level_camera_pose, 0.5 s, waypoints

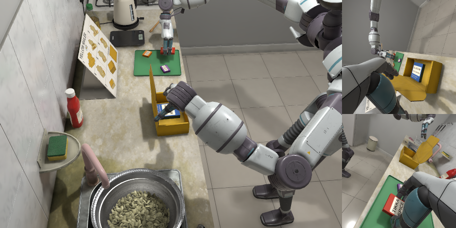R 1 1140 1670, 0 100 0, -3 0 -100, 50, tips 22 21 153, 29 91 154, 5 92 155. L -16 978 1018, -54 82 20, -32 3 -95, 119, tips 21 14 152, 30 -130 154, 5 -130 154. Base. Camera 2112, 1 71 70, 100 -1 0
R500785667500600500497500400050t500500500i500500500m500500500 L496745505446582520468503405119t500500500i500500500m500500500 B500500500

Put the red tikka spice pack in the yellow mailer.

R501776657500600500491500400035t500511499i500493499m500496499 L496744504t501500500i499500500
